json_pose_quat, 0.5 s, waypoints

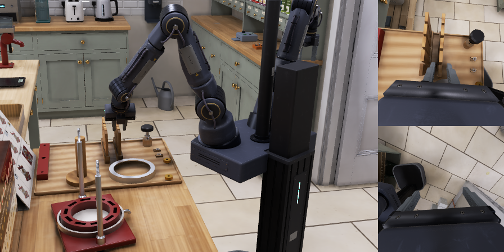R 182 -567 1166, 0 0 -100, 0 -100 0, 110. L 353 401 1006, 47 -27 -84, -51 -86 0, 28. Base. Camera -1135 1437 1704, 68 -64 -36, -68 -73 3
{"right": {"position": [0.182, -0.567, 1.166], "rotation": [0.001, -1.000, 0.000, 0.001], "gripper": 0.110}, "left": {"position": [0.353, 0.401, 1.006], "rotation": [0.073, 0.926, -0.252, 0.273], "gripper": 0.028}, "base": [0.000, 0.000, 0.000]}

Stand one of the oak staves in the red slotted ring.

{"right": {"position": [0.182, -0.566, 1.167]}, "left": {"position": [0.351, 0.402, 0.976], "rotation": [0.073, 0.926, -0.251, 0.273]}, "base": [0.000, 0.000, -0.001]}
